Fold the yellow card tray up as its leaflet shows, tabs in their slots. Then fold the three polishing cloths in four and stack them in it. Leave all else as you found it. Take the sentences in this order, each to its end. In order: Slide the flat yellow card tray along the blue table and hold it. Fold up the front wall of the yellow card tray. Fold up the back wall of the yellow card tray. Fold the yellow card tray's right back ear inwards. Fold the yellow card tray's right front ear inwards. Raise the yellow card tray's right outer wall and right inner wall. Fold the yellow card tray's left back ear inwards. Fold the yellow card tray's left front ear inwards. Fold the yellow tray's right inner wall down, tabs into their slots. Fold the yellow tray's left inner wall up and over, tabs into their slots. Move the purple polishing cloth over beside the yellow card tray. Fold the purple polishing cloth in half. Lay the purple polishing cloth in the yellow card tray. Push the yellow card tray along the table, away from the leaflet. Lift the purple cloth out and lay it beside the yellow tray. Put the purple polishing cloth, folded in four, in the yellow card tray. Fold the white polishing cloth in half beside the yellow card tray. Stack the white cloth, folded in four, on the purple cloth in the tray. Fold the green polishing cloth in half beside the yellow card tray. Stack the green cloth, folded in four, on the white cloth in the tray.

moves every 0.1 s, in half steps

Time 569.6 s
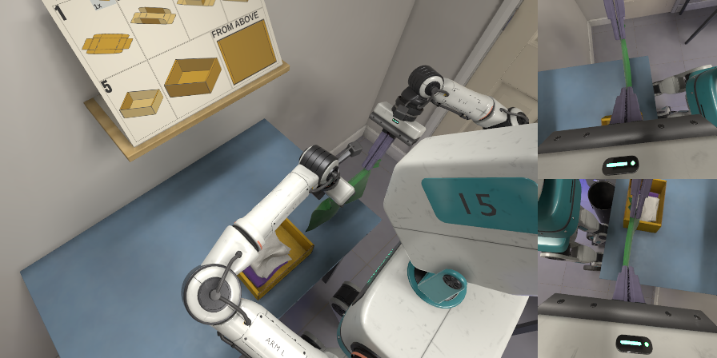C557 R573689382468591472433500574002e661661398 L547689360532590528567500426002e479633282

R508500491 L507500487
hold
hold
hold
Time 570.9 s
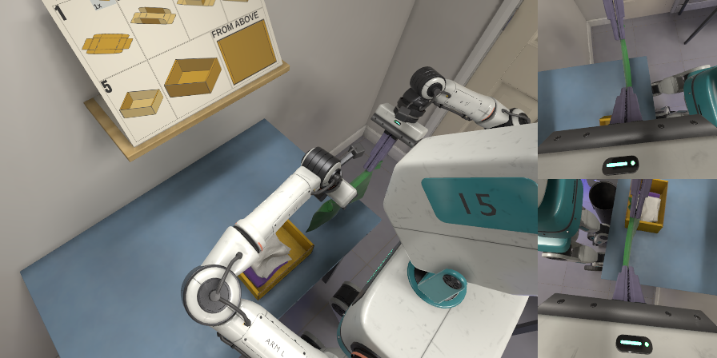C557 R573689382469591472433500574002e662661397 L548689359532590528567500426002e479633282

hold
hold
hold
hold
hold
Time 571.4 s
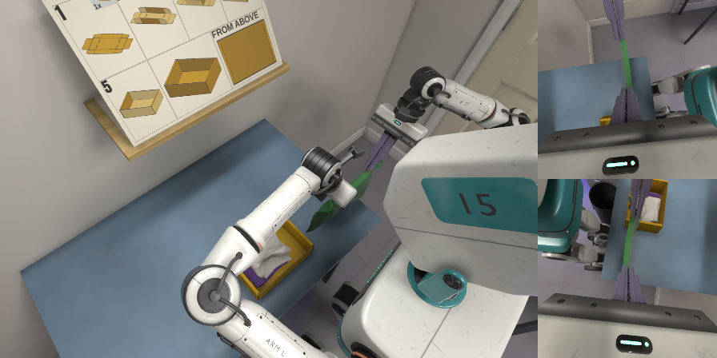C557 R573689382469591472433500574002e662661397 L548689359532590528567500426002e479633282

R500500503 L497504500
R499502507 L496506504497500503500
R493506513 L490508510
R488510516 L486508514
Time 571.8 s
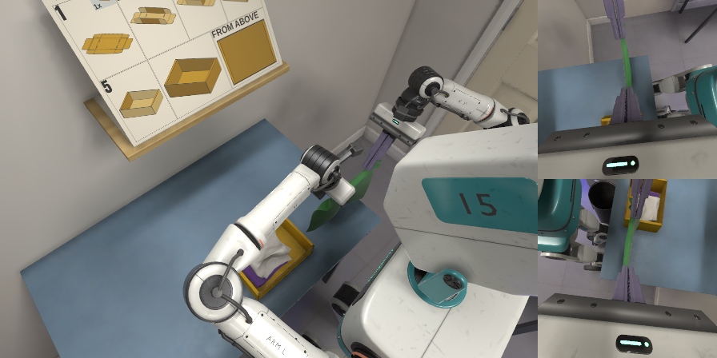C557 R573690383469591472433500574002e662661398 L547690361531591528567500426002e479633283

R483510520 L481512517
R479512524 L478512520
R476512527 L475512523
R475512529 L474512525
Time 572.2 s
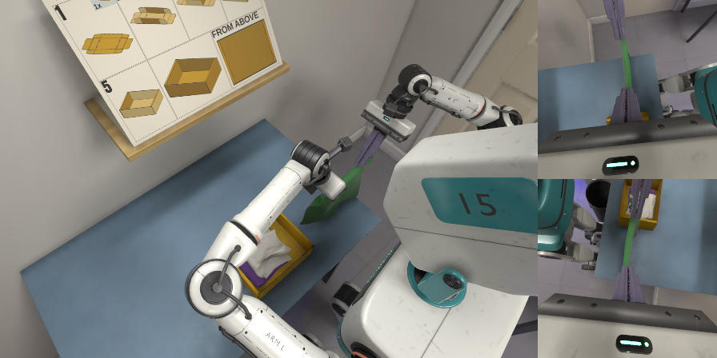C557 R568692388469591471433500574002e658661400 L543692366532591528567499425002e479636285

R475512529 L472514526
R474512530 L472514526
R474510530e476496510 L472512526
R475510529e480494509 L472510526
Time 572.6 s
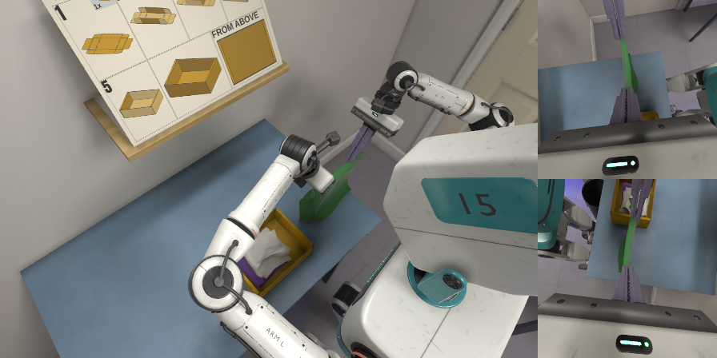C557 R563695394469591471433500574002e653661402 L537695372532591527567499425002e479639287

R475508529 L472510526
R474508530 L472510526
R474510530 L472512526
R475512529 L472512526
